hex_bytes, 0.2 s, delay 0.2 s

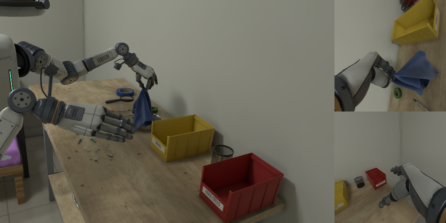R -110 353 685, 54 65 53, 83 -34 -43, 96, tips 15 -12 123, 21 106 124, 4 106 125, -13 107 122, -28 104 102. L -58 462 1329, 13 94 31, -96 4 27, 0, tips 11 -32 123, 21 -46 124, 4 -47 125, -12 -47 122, -28 -86 110. Camera 665, 4 39 92, 100 -9 0

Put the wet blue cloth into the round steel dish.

80080080080080080000080080080080080080080080080080080080080080080082980390D800800800FFF800800800800800800800800800800800800800800800
